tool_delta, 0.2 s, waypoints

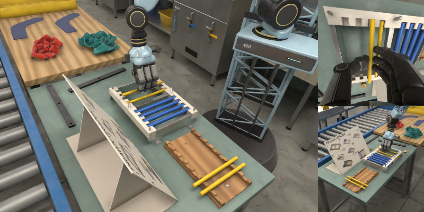R -37 566 823, 11 98 -17, 55 -20 -81, 7, tips 0 -17 176, 30 13 178, 0 14 178, -30 14 178. Base. Camera 1415, 3 63 77, 100 -5 0

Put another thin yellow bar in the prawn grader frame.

R500499502500500499493t500509496i500493498m500496498r500494498 B500500500
